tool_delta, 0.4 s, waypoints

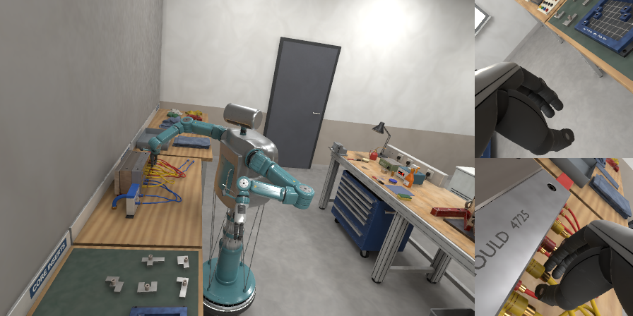R -493 834 1812, -6 100 -4, -10 4 99, 19, tips 16 29 124, 21 63 125, 4 63 126. L 99 752 1015, 0 100 0, -9 0 100, 28, tips 15 -25 124, 21 -69 125, 4 -69 125. Base. Camera 989, 5 36 93, 99 -14 0

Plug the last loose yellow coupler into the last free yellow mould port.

R500500500500500500488t500504501i500492500m500490500 L500500500 B500500500
